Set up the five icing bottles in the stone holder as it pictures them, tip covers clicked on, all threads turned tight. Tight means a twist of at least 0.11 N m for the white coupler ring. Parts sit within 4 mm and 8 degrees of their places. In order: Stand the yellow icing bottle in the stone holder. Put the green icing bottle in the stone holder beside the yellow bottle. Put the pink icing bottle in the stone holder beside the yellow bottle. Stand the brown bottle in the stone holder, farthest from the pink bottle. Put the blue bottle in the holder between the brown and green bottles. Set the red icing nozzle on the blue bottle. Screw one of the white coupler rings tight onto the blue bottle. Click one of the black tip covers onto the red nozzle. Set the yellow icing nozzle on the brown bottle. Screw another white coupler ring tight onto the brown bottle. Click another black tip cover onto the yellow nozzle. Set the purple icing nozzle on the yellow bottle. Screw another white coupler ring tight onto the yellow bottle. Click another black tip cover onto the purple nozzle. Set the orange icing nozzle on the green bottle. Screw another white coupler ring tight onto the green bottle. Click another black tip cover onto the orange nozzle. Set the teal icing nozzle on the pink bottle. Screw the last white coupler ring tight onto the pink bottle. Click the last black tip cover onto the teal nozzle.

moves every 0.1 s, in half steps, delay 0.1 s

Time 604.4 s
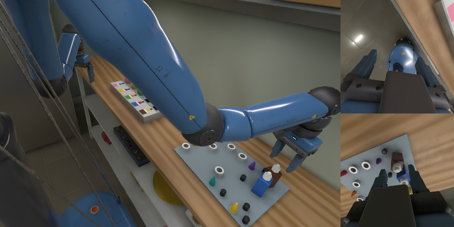C535 R604609347500600500539500408052e527562328 L396613466500600504599501483094e406580389

R493500501500534500500
R496500500500522500500
hold
hold
R500516500500504500500
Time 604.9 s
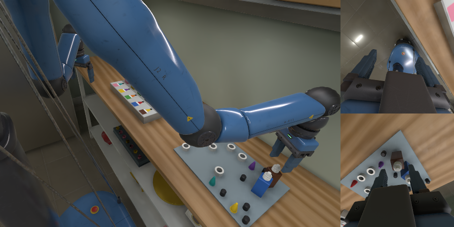C535 R603609347500600500516500401052e526562327 L396613466500600504599501483094e406580389

R500534500500508500500
R500550500
R501558498
R498548499
R498530499500500500500
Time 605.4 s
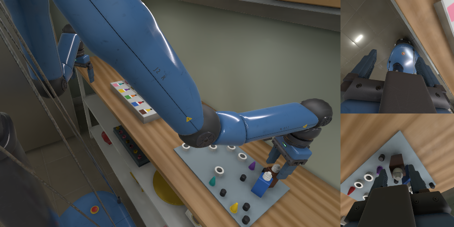C535 R603620347500600500512500401052e525563327 L396613466500600504599501483094e406580389

R500514500
hold
hold
R498498499500500500480
hold
hold
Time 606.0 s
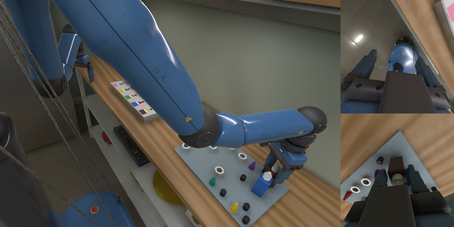C535 R603624347500600500512500401052e525563327 L396613466500600504599501483094e406580389

hold
hold
hold
R499494502
R498470504500500500495
